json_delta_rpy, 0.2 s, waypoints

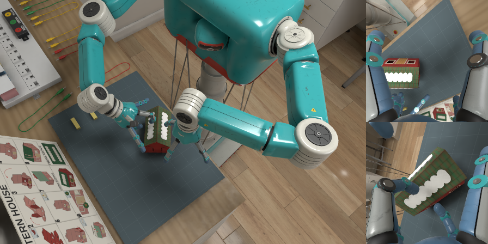R 437 62 110, -48 48 -73, 53 -51 -68, 38, tips 0 -25 111, 95 0 110, 0 26 111, -93 0 112. L 412 216 173, 0 0 -100, -1 100 0, 126, tips 0 84 116, 84 0 116, 0 -84 116, -84 0 116. Base. Camera 707 453 1017, -35 -31 -88, -71 70 4

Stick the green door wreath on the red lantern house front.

{"right": {"position": {"x": 14.5, "y": -57.9, "z": 25.9}, "rotation": {"roll": -4.6, "pitch": -7.7, "yaw": 7.4}, "index": {"index_x": 1.9, "index_y": 0.0, "index_z": -1.0}, "middle": {"middle_x": 0.0, "middle_y": 0.3, "middle_z": 0.1}, "ring": {"ring_x": -1.5, "ring_y": 0.0, "ring_z": -1.5}}, "left": {"position": {"x": 0.2, "y": -0.1, "z": 0.0}, "rotation": {"roll": 0.0, "pitch": 0.0, "yaw": 0.5}, "thumb": {"thumb_x": 0.0, "thumb_y": 0.3, "thumb_z": -0.2}, "middle": {"middle_x": 0.0, "middle_y": -0.2, "middle_z": -0.3}, "ring": {"ring_x": -0.2, "ring_y": 0.0, "ring_z": -0.3}}, "base": {"forward": 0.9, "left": 0.0, "turn_left": 0.0}}
